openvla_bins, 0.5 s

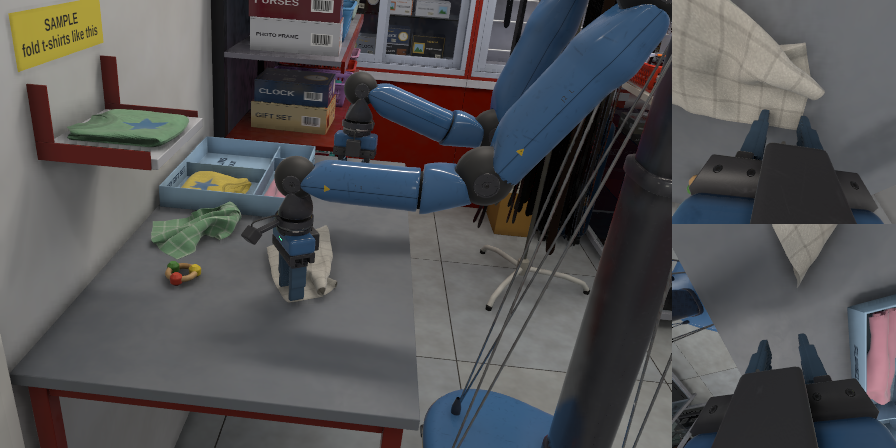R 37 -92 1398, -8 94 34, -98 -13 13, 40. L -85 119 1132, -7 90 44, 42 42 -80, 41. Base. Camera 1443, 7 -90 -43

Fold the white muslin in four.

128 128 128 128 128 128 110 128 133 131 128 128 128 112 128 128 128
